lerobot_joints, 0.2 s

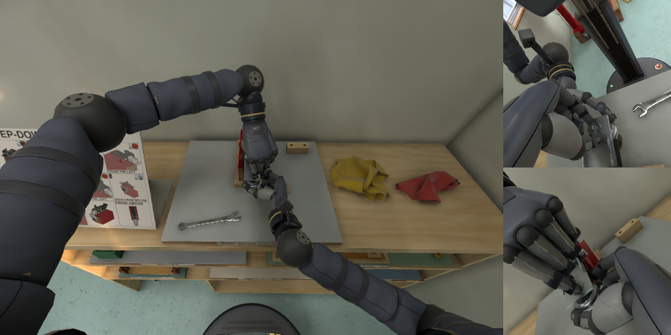R joints 10 26 -56 126 -39 -59 142, 475 -4 144, 61 75 -25, 77 -63 -1, 23, tips 14 20 124, 14 72 125, 6 45 63, -10 43 56, -22 42 51. L joints 89 10 -94 68 127 -97 -106, 474 -5 178, 0 0 -100, 97 25 0, 6, tips 16 -32 125, 15 -61 126, 6 -45 62, -10 -43 56, -22 -42 51. Torso joints 740. Base. Head 0 50. Camera 128 -1 607, 64 0 -77, 0 -100 0
{"right_j1.pos": 10.4, "right_j2.pos": 26.1, "right_j3.pos": -56.0, "right_j4.pos": 125.5, "right_j5.pos": -39.3, "right_j6.pos": -59.1, "right_j7.pos": 142.3, "right_grip.pos": 24, "right_thumb_x.pos": 14.4, "right_thumb_y.pos": 19.7, "right_thumb_z.pos": 124.5, "right_index_x.pos": 14.5, "right_index_y.pos": 71.7, "right_index_z.pos": 125.4, "right_middle_x.pos": 6.2, "right_middle_y.pos": 44.7, "right_middle_z.pos": 63.0, "right_ring_x.pos": -9.9, "right_ring_y.pos": 43.2, "right_ring_z.pos": 56.1, "right_little_x.pos": -21.9, "right_little_y.pos": 42.0, "right_little_z.pos": 50.6, "left_j1.pos": 89.4, "left_j2.pos": 9.5, "left_j3.pos": -94.2, "left_j4.pos": 67.8, "left_j5.pos": 126.5, "left_j6.pos": -96.9, "left_j7.pos": -106.2, "left_grip.pos": 6, "left_thumb_x.pos": 15.6, "left_thumb_y.pos": -32.0, "left_thumb_z.pos": 124.5, "left_index_x.pos": 15.5, "left_index_y.pos": -60.8, "left_index_z.pos": 125.6, "left_middle_x.pos": 6.5, "left_middle_y.pos": -45.4, "left_middle_z.pos": 62.3, "left_ring_x.pos": -10.3, "left_ring_y.pos": -42.9, "left_ring_z.pos": 56.0, "left_little_x.pos": -21.9, "left_little_y.pos": -41.6, "left_little_z.pos": 50.7, "t1.pos": 740.2, "forward.pos": 0.0, "left.pos": 0.0, "turn_left.pos": 0.0, "pan.pos": 0.0, "tilt.pos": 50.0}

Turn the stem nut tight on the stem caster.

{"right_j1.pos": 10.3, "right_j2.pos": 26.0, "right_j3.pos": -56.0, "right_j4.pos": 125.6, "right_j5.pos": -39.5, "right_j6.pos": -59.2, "right_j7.pos": 142.3, "right_grip.pos": 9, "right_thumb_x.pos": 16.8, "right_thumb_y.pos": 37.6, "right_thumb_z.pos": 121.0, "right_index_x.pos": 17.7, "right_index_y.pos": 52.6, "right_index_z.pos": 120.6, "right_middle_x.pos": 6.2, "right_middle_y.pos": 44.8, "right_middle_z.pos": 63.0, "right_ring_x.pos": -10.0, "right_ring_y.pos": 43.4, "right_ring_z.pos": 56.0, "right_little_x.pos": -21.6, "right_little_y.pos": 42.0, "right_little_z.pos": 50.5, "left_j1.pos": 90.0, "left_j2.pos": 18.0, "left_j3.pos": -94.6, "left_j4.pos": 77.9, "left_j5.pos": 127.6, "left_j6.pos": -80.9, "left_j7.pos": -85.3, "left_grip.pos": 12, "left_thumb_x.pos": 15.7, "left_thumb_y.pos": -28.4, "left_thumb_z.pos": 124.5, "left_index_x.pos": 14.7, "left_index_y.pos": -63.9, "left_index_z.pos": 125.7, "left_middle_x.pos": 6.4, "left_middle_y.pos": -45.4, "left_middle_z.pos": 62.2, "left_ring_x.pos": -10.4, "left_ring_y.pos": -43.2, "left_ring_z.pos": 55.9, "left_little_x.pos": -21.5, "left_little_y.pos": -41.4, "left_little_z.pos": 51.2, "t1.pos": 740.7, "forward.pos": 0.0, "left.pos": 0.0, "turn_left.pos": 0.0, "pan.pos": -0.2, "tilt.pos": 50.0}
